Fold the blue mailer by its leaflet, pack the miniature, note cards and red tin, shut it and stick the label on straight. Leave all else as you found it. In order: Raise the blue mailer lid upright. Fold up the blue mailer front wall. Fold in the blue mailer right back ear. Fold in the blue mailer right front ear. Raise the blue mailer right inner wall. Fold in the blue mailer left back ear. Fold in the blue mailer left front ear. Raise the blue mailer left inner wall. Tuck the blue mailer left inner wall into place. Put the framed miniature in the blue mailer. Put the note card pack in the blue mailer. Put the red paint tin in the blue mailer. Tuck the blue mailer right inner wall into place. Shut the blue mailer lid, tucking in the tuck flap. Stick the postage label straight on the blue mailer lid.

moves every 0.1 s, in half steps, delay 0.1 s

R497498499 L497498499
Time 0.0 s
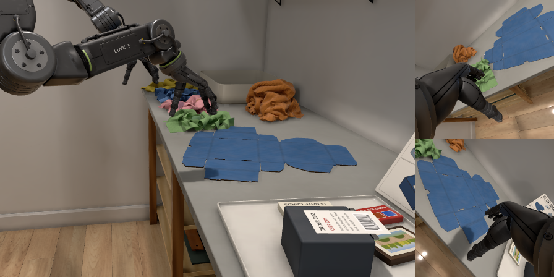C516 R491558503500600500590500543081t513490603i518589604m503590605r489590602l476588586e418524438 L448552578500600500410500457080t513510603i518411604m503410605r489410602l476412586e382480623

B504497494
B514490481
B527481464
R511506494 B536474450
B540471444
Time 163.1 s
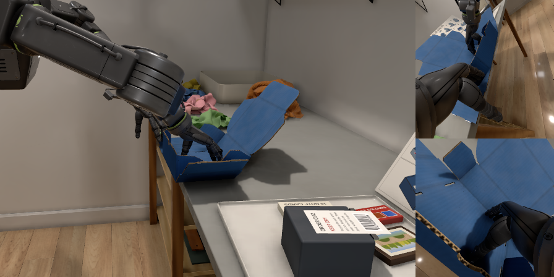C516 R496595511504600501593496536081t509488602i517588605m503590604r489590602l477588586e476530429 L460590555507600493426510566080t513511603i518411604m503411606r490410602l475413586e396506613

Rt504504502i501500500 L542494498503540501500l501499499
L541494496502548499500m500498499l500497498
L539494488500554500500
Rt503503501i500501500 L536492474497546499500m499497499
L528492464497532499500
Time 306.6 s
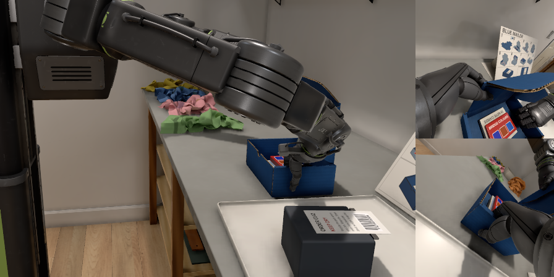C516 R548591470500599511482489598004t512533603i514549605m503550604r490550602l477554591e516522388 L565555520496553415401488497002t512472607i518457604m505457603r492458599l476449592e476514582

Lt496496496m499501498r498499501
Lt495497496i500503498m499502497
Lt497492495m499503497r498500500
Lt502482491i501505497m499504496r498501499
Lt505475489i501506497m499505497r499502499
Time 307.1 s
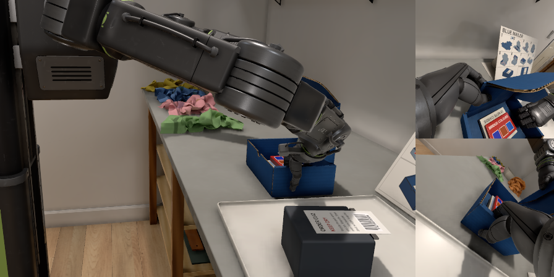C516 R548591470500599511482489598004t512533603i514549605m503550604r490550602l477554591e516522388 L565555519496553415401488497003t508472604i517457603m504457602r490457600l476449592e476514582

Li500507497m500506498r500503498
Li499502500m501502501r501502500
Lt504482493i498498501m501498502r501496502l500502500
Lt504491498i499501499r501498502l500506500
Lt505482494i499509496m501503499r501501500
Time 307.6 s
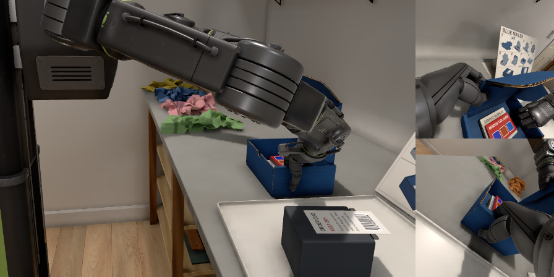C516 R548591470500599511482489598004t512533603i514549605m503550604r490550602l477554591e516522388 L565555520497553415401488497002t510469603i518453605m503454604r489454601l476450592e476514582

Lt505479491i499514494m501507497r501504498
Lt504482492i499511495m500505497r500504498
Lt504481492m500506497r500503499l501501500
Li499510496r500502499
Lm500505498
Lt503480492
hold
Rt504525487i503484493
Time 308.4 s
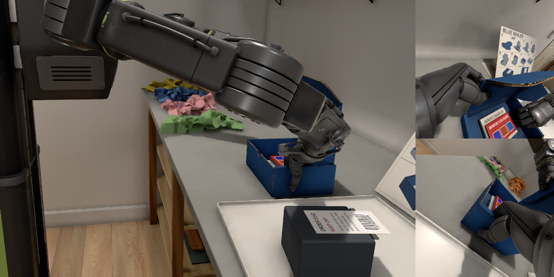C516 R548591470500599511482489598004t512533603i514549605m503550604r490550602l477554591e516522388 L565555520496553415401488497001t510469604i518455604m503454604r490454601l477456592e476514582

Rt502512495i501493498m500498499r500499500
R498514501t500499500i499500500m500501500r500501500
Rt499499500i497501500l500501500
R497510499t499499500i499502500m500502500r500502500l500502500
R497500499t500499500i499502500m500502500r500503500l500503500
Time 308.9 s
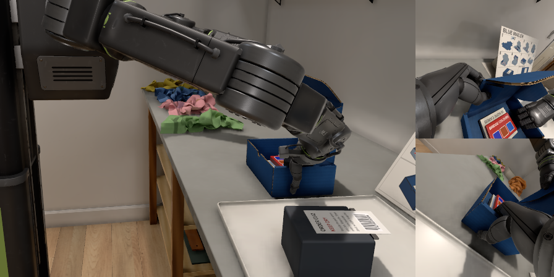C516 R549593471499599511482489598008t512530604i515551605m503551604r490551602l477555591e516523388 L566555520496553415401488497001t510469604i518455604m503455604r490455601l477456592e475514582

Rt500497500i499504500m500504500r500504500l500505500 Lt503477490i498512495m501506497
R497488499t500487500i500511500m500510501r500509500l500510500 Lt504476489m501507497
R498478501t500482501i502515500m500514502r500512500l500513501 Lt503481492i499510495m500506497
R499468503499500503500m500513501l499512501 Lt503479491i500512495
R499464503i502507500m500507500r500508500l499505500 Lt504476489i500514494m500507497
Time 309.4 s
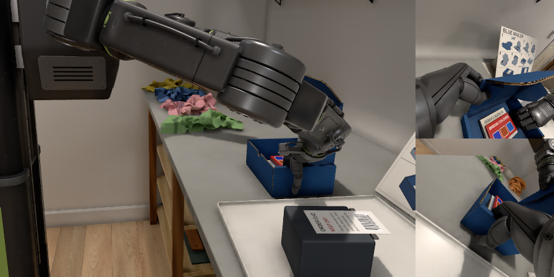C516 R548589471499599510482490598038t512515605i516565605m503565605r490564602l477569592e516521387 L566555520496553415401488497001t510469604i517455604m503455604r490454601l477456592e475514582

R494454501499502503500i502502500m500502500 Lt504473486i499515493m501508496r500503499
R487442498500504500500t501499500e500464484 Lt504472486
R480432497500506500500
R480426497500506500500 Lt503475488i496510495m501507496
R477432499500520500500 Lt503472486
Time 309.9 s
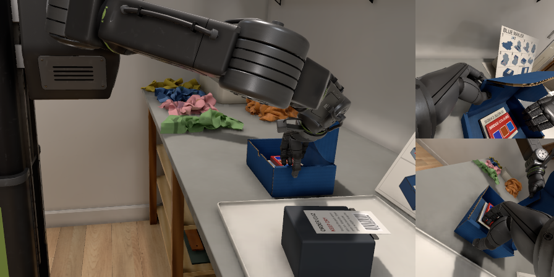C516 R546576471499599510485490598043t513511605i518567605m503567605r490568602l477570592e516513383 L566555520496553415401487497001t511469604i521456604m503455603r489455601l477456592e475514582

R473438505503540501500 Li496510495
R471444509504556500500 Lt502481492i499509496m500505497r501502499
R468446513507564501500e490440478 Lt502479491i499511495m500506497
R468446524507564501500e497458490 Lt502481492i499510496
R472446540505564502500e508478511
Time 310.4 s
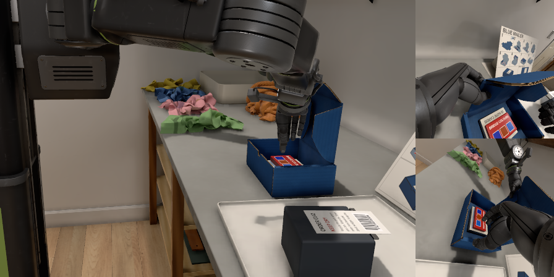C516 R540564473504599512524487596043t513511605i518567605m503567605r490568602l477570592e513501377 L566555520496553415401488497001t510469604i517455604m503455604r490455601l477456592e475514582

R478446553504566500500 Lr500502499
R486446562504566498500
R487444564504568495500 Lt502479491i499511495
R486444567504568495500 Lt503476489i499512494m501507496
R486444567504568495500e545486610 Lt503473487i499514493m501508496r500503499
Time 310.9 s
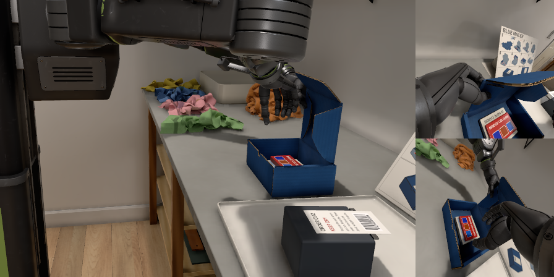C516 R537552486511599511568485572043t513511605i518567605m503567605r490568602l477570592e520502389 L566555520496553415401488497001t510469604i518455605m503455603r490455601l477456592e475514582

R486444567504566498500e540458629
R509434563502562499500e527414626 Lt502476488i499512494r500502499e504498498
R540418562499558498500e506378622 Lt503473487i500514493r501503499
R568406559499552498500e485358611 Li500515493
R580404557499548498500e466360605
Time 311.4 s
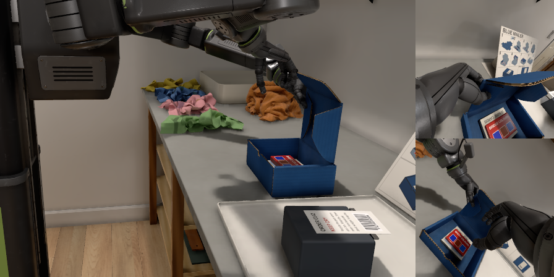C516 R542536500516599506593483533043t513511605i518567605m503567605r490568602l477570592e524483415 L566555520496553415401488497001t510469604i515455604m504455603r490455601l477456592e476513582

R593422545499536498500e461388587 Li501516492r500503499
R602450534e472438563
R590476520502508499500e489482535 Li500515493
R561490508
R530498502 Li499514493m500508495
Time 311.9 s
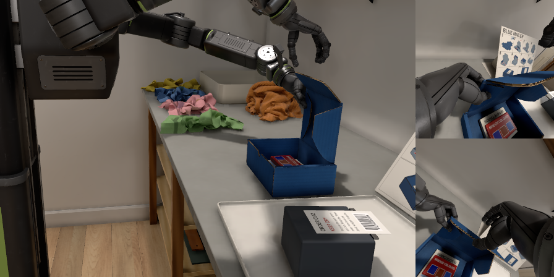C516 R562525508517599503597483517043t513511605i518567605m503567605r490568602l477570592e519469428 L566555520496553415401488497001t510469604i517455604m504455603r490455601l477456592e476513582

hold
Lt502474487i499512494
Lt501474488i496505498m500507497
Lt502472486
Lt502473487i496507497
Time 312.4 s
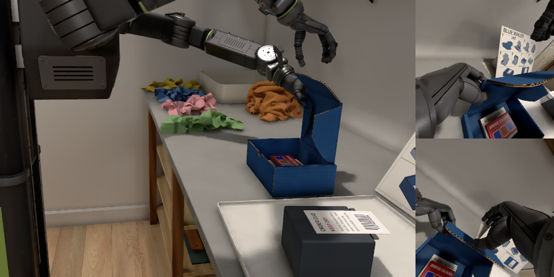C516 R563525508517598503597483517043t513511605i518567605m503567605r490568602l477570592e519469428 L566555520496553415401488497001t510468604i519455605m503455604r490455601l477456592e475513582

Lt501481492i498509496m501506497
R498498496 Lt501479491i498511495m501507496
R497498495 Lt502476489i498513494m501508496
R496498493 Lt502473487i499514493m500509495
Li500515492
Li501517491l500501500
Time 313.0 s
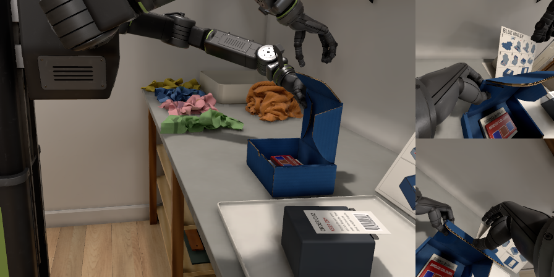C516 R563525507517598503597483517043t513511605i518567605m503567605r490568602l477570592e519469428 L566555520496553415401488497001t509469604i516455604m502455603r489455601l477456592e475513582

Lt503472486i500516492m502509496
Li500515493m502508496
R504500500 Li499513494
R519506501 Lt501475489i498511496m500509496
R532516505500498500500 Lt502473487i499514494m500509495
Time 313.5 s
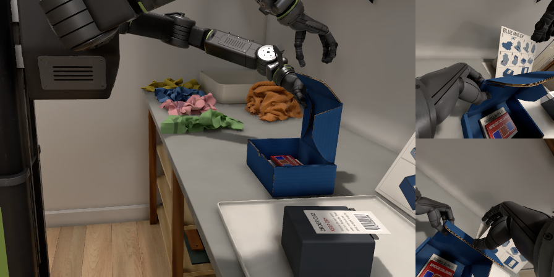C516 R564526507517598503597483517043t513511605i518567605m503567605r490568602l477570592e520470428 L566555520496553415401488497001t509469604i517455605m504455604r489455601l477456592e475513582

R532532505 Lt502472487i500515493
R522544502 Lt502472486i499514493
R496548497 Li498512494m501508496
R476546493e505514504 Li500515492
R471540493
